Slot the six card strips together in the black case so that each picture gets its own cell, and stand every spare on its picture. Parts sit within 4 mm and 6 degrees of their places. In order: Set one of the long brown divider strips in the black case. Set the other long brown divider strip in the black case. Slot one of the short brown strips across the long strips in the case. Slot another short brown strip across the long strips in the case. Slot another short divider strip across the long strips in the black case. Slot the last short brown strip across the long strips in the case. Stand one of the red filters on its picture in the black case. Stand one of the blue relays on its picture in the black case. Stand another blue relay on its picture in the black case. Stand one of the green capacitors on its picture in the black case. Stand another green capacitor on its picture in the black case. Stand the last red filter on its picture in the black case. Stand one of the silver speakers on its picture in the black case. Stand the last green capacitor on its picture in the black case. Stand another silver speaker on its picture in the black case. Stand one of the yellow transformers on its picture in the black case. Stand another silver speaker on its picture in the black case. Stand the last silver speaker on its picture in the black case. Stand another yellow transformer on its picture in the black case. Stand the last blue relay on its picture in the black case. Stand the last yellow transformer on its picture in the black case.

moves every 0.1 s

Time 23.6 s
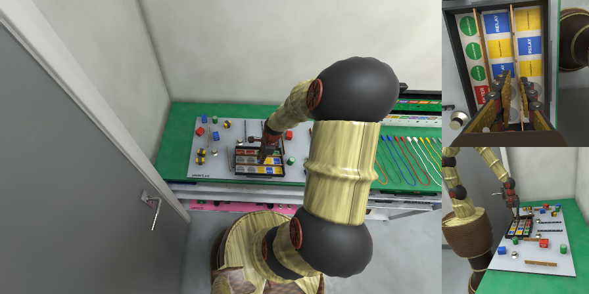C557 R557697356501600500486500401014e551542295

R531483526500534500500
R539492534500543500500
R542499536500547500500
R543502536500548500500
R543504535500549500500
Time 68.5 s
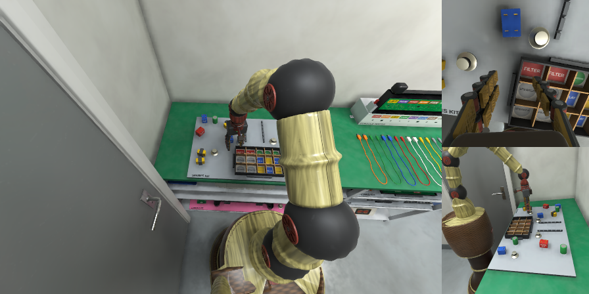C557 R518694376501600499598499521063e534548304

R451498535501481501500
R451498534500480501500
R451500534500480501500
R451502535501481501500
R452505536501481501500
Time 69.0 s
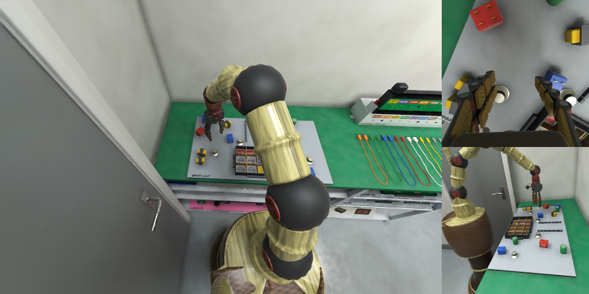C557 R492694395501600499584500555066e521559317

R453506535501481501500
R458506530501483501500
R466505524501486501500
R479503515501491501500
R491500508501495501500
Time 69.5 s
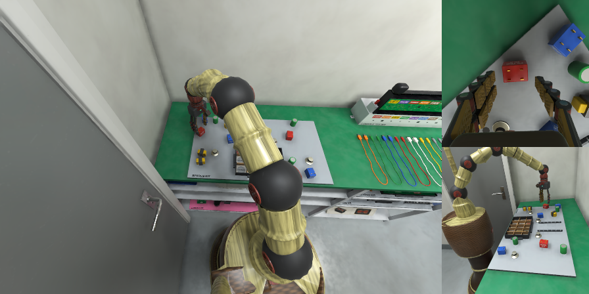C557 R472699409501600499566500575066e510573327

R498498502
hold
hold
hold
R501502500
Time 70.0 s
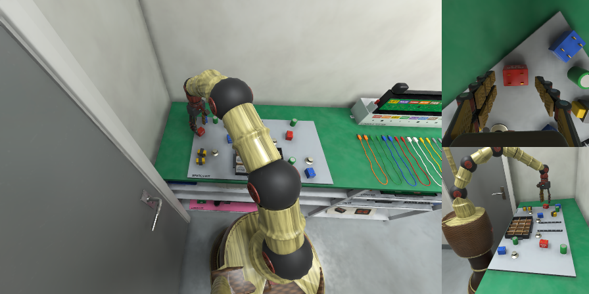C557 R471699411501600500564500577066e510574328

R501505500
R502511499
R502513499
R501509499
R501501499500500501476
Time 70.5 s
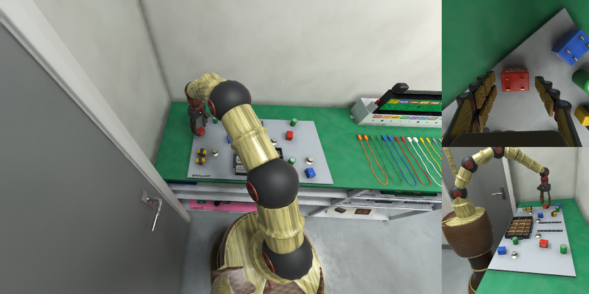C557 R471704411501600499564500577066e509577329

R501499499
R501500499
R501500499
hold
hold
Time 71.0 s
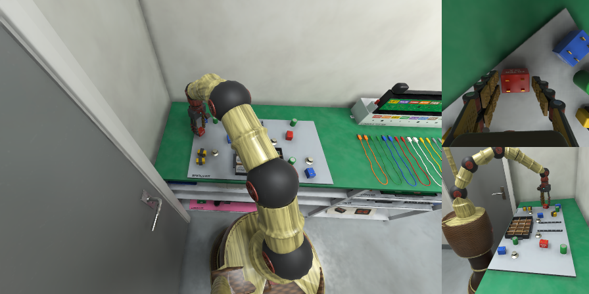C557 R471705411500600499564500577051e509577330

hold
hold
hold
R501495499500500500493
R501491499500500500504
R501481499
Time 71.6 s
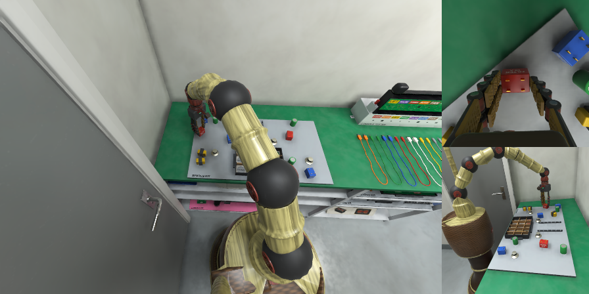C557 R471704410500600499564500577047e509576329

R502471498
R502462498
R505462497500501500500
R513469493500505500500
R524479486500510500500
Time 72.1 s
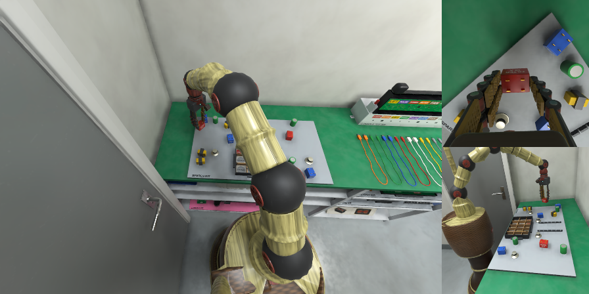C557 R473687409500600500567500575047e513567324

R538488478500516500500
R549494472499520500500
R554498469499523500500
R554500468499524499500
R554502468499523499500
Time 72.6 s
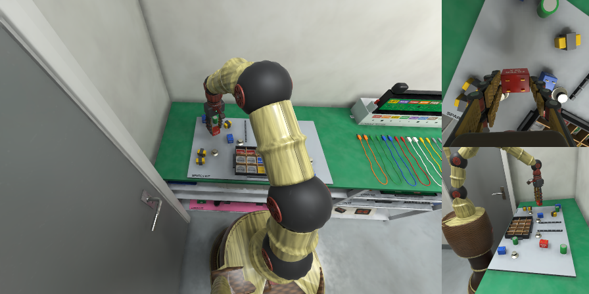C557 R497685395499600500589500545047e525554313

R554505469500523499500
R554508469500523500500
R553509469499523500500
R548509472499520499500
R539507478500516499500
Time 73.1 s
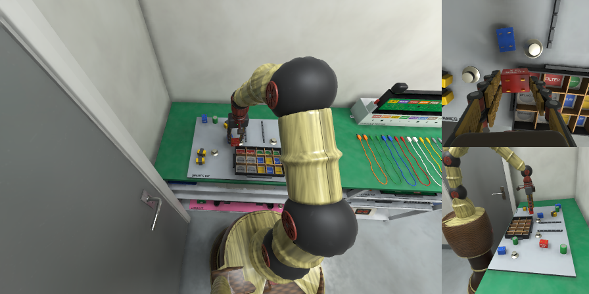C557 R524690380499600500600501506047e537547304

R525505486500511499500
R513501493499506499500
R505499497
R501499499500500500500
hold
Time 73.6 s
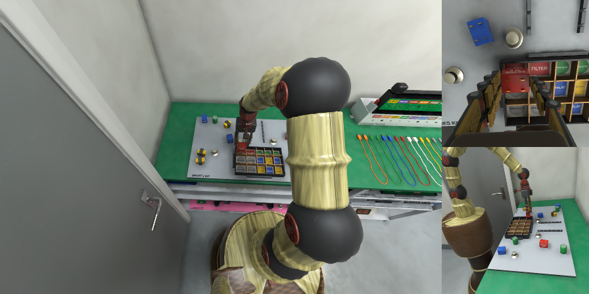C557 R531691376500600499600500495047e540546302

hold
R501501499
R501507499
R501516500500501500500
R501523500
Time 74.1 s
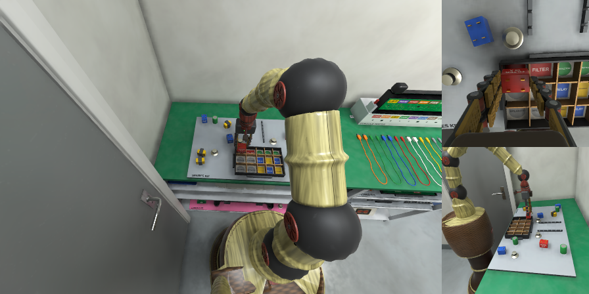C557 R531695376500600500600500494047e540548305

R501522500
R501516499
R501507499
R501502498500500500510
R500499499500500500505
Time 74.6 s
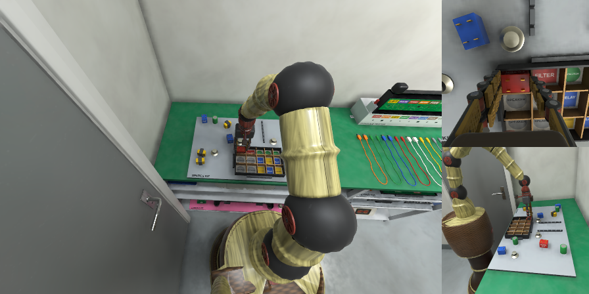C557 R531703376500600500600500494047e540552309

R500499499
hold
hold
hold
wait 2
R501496499
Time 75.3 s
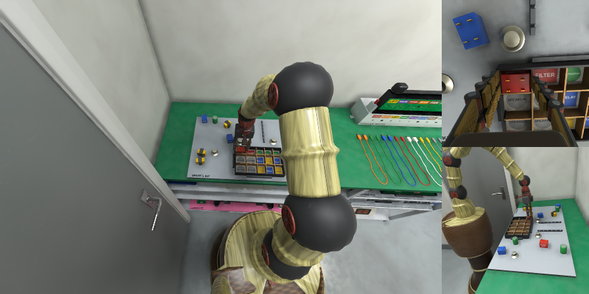C557 R531703376500600500600500494052e539552309

R501492499
R500484500
R497478502
R490476511500499500500
R481480521500498500500
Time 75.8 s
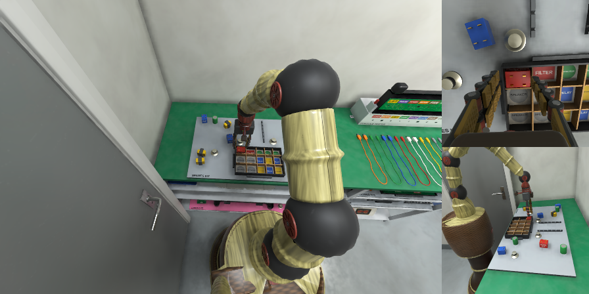C557 R529695378500600500600500495052e539549306

R471488533500497500500
R465495541500496500500
R461498544500496500500
R460498544500496501500
R461497543501496501500
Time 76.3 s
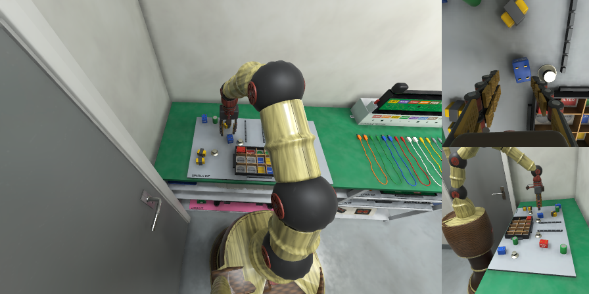C557 R510693399501600499600499501052e530558318

R461498543501496501500
R461500544501496501500
R461503545501497500500
R461506545501497500500
R462508543501496501500
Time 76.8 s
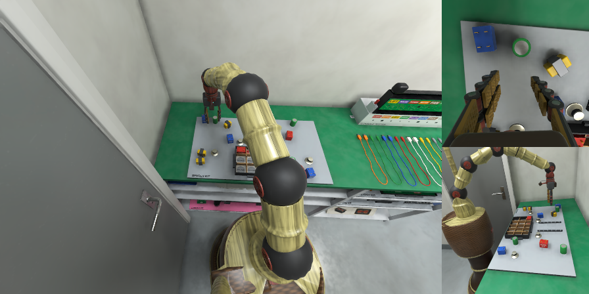C557 R489695423502600498600499508052e518576334

R467507537502496501500
R473505530502497501500
R483502519
R493500509
hold
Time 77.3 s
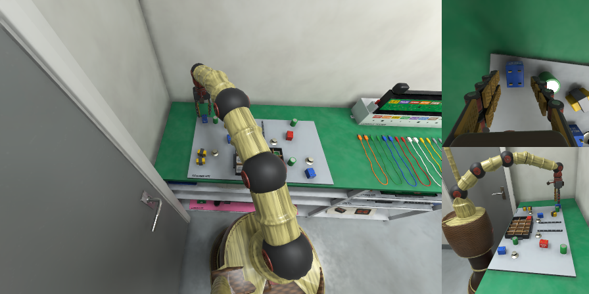C557 R477698437501600499599499512052e512593342

R501498499
hold
R501499499
hold
R502502499
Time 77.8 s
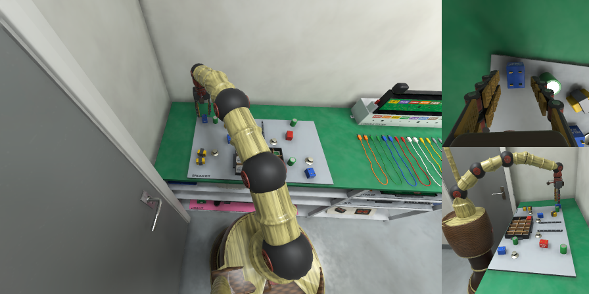C557 R476699437501600500599499512052e512593343

R502506499
R501513499
R501516500
R501512499
R501503498500500500475
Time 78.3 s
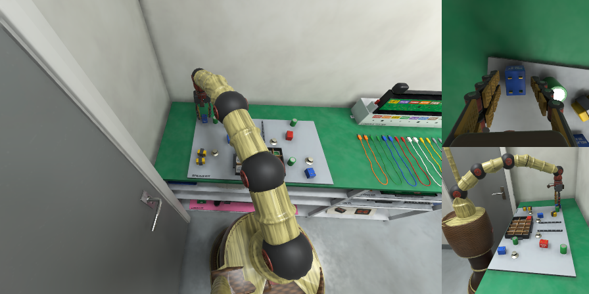C557 R476705437501600500599499512052e511597344

R501498498
R502499498
hold
hold
hold
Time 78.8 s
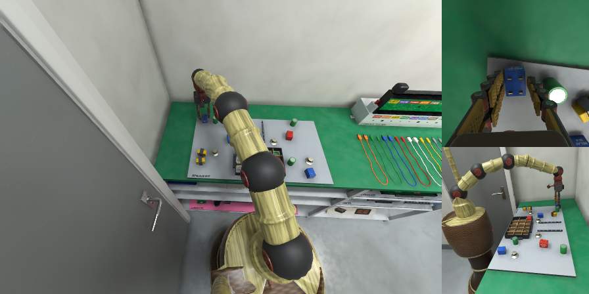C557 R476706437501600500599499512036e511597344

hold
hold
hold
R501498498500500500493
R501498498500500500504
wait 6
R501495498
R502490498
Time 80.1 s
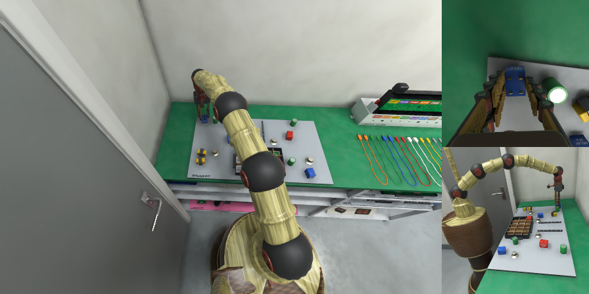C557 R476706437501600500599499512033e511597344

R502480498
R502470498
R502462497
R504460495
R512468488500501500500
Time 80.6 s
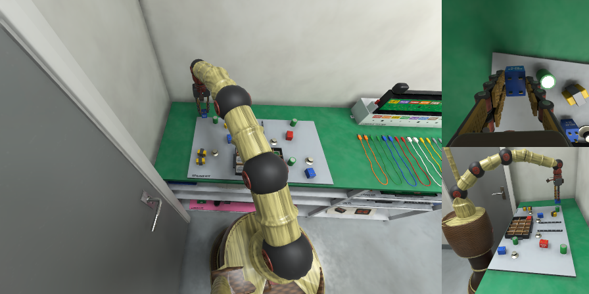C557 R477691436501600500599499512033e513588341

R522478480500502500500
R534488470500502500500
R542494462500502500500
R546498457499503500500
R547498456499503500500
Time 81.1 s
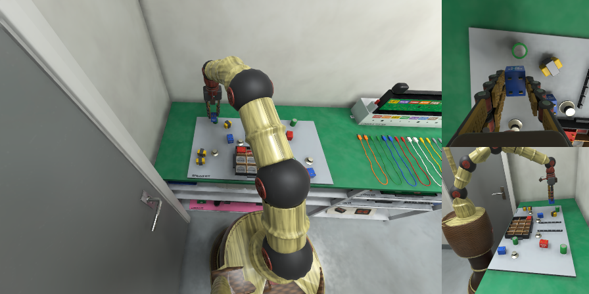C557 R494685420500600501600500508033e523567328

R547499456499503500500
R547499456
R547499457499502499500
R547499457499503499500
R547499457499503499500
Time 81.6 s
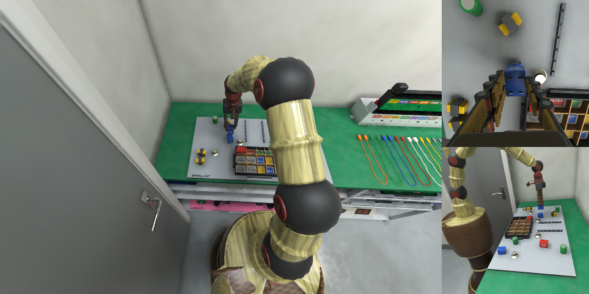C557 R519685398500600501600500503033e535552313

R547499457499503499500
R547501457499503499500
R547504457499503499500
R547506457499503499500
R546508458499503500500
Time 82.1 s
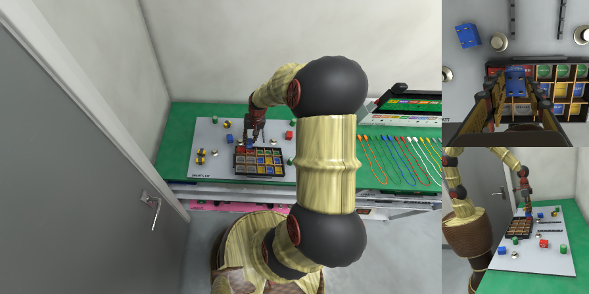C557 R543687375500600500600500498033e545544299

R542508462
R535507468499502499500
R522503480
R511501490
hold
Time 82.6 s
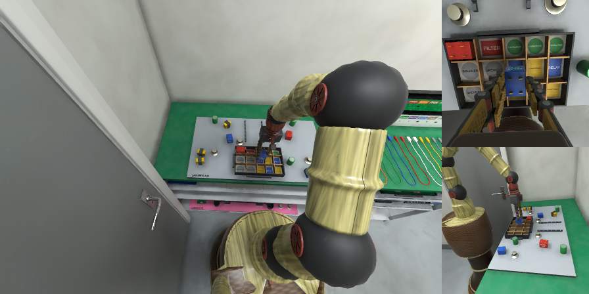C557 R558690361500600500600500495033e551542292

R501499499
hold
hold
hold
hold
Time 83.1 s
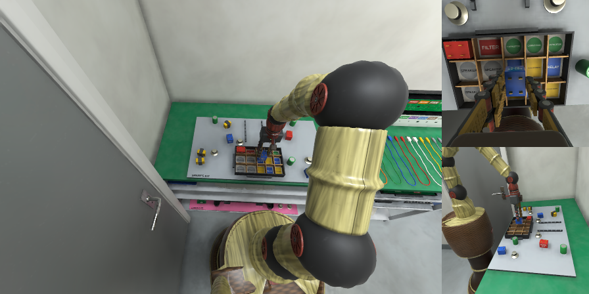C557 R558691361501600499600499495033e551542292

R500499500
R499499501
hold
hold
hold
R501502499
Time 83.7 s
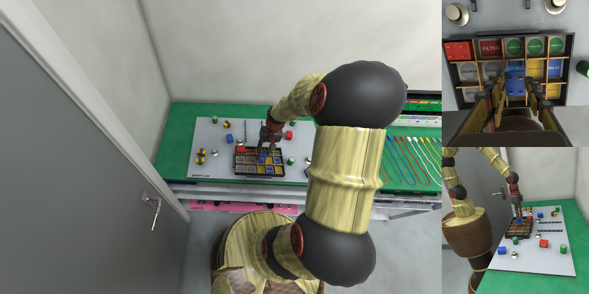C557 R558691361501600499600499495033e551542292

R501508499
R501518499
R500525500501500500500
R500524499
R500517499
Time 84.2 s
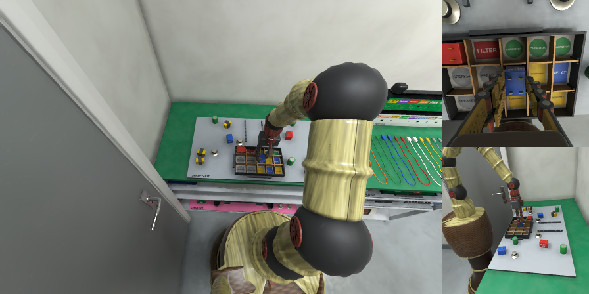C557 R558701361501600499600499495033e552547299

R501508499
R500502498501501500510
R500499499500501500505
R500499499500500500500
hold
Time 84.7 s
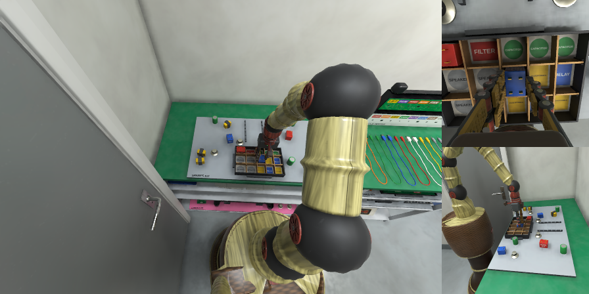C557 R558704361501600500600499494034e552548301

hold
hold
hold
hold
R500495499
R501490499500500500513
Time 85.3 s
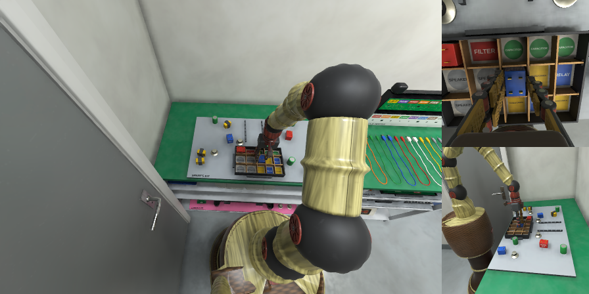C557 R558703361501600500600499494038e552548300

R502481499
R506474497
R518474493500498500500
R533480488500497500500
R549489484500496501500
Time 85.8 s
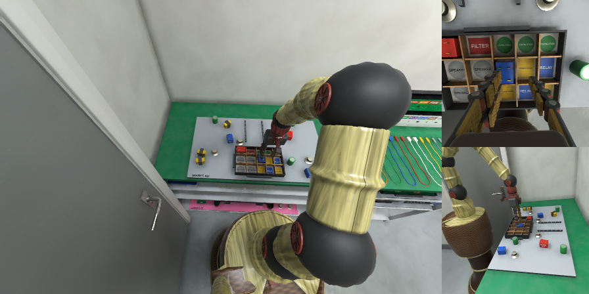C557 R566693359500600500600500497049e554542292

R560496481499496500500
R565501479499495499500
R565503479500495499500
R565506479500495499500
R564508479499495499500
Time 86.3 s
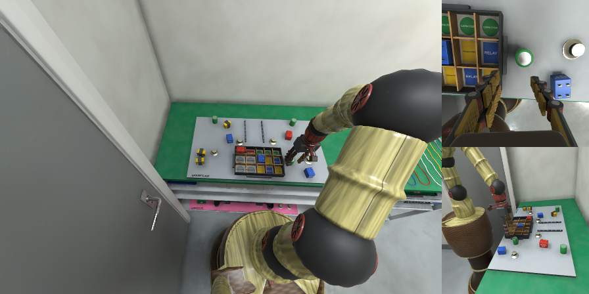C557 R598693349499600500600501505051e568543289

R558509480499495498500
R549508483499496498500
R532505488
R517502494500499499500
R506500497
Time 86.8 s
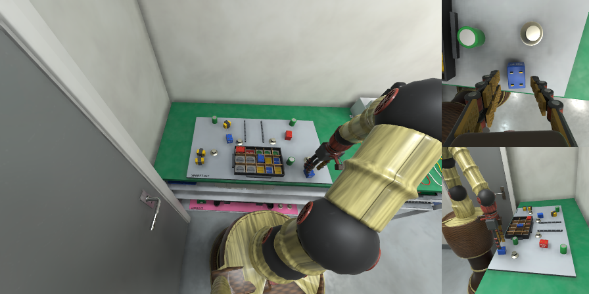C557 R620698342499600500599501511051e578547289

hold
R499499499
hold
hold
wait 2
R498498499
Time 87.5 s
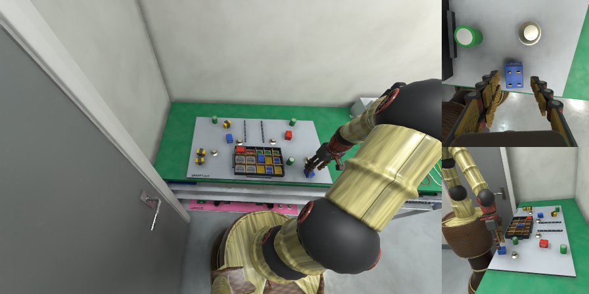C557 R620698341499600499599501511051e579547289

hold
hold
hold
R499502499
R499506499
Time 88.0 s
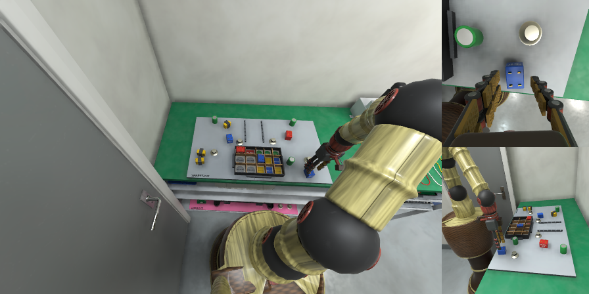C557 R620699342499600499599501511051e579547290

R499512499
R499514499
R499509499
R499502499501499499476
R499499499
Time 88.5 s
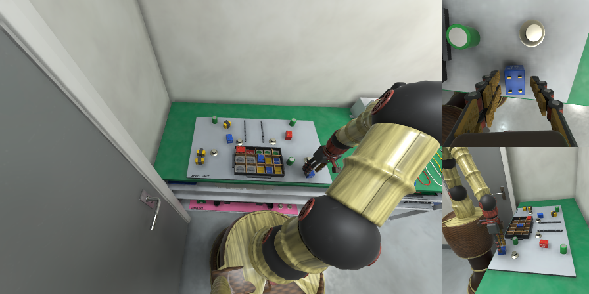C557 R620704341500600500599500512051e581550292

R499500498500500500500
hold
hold
hold
hold
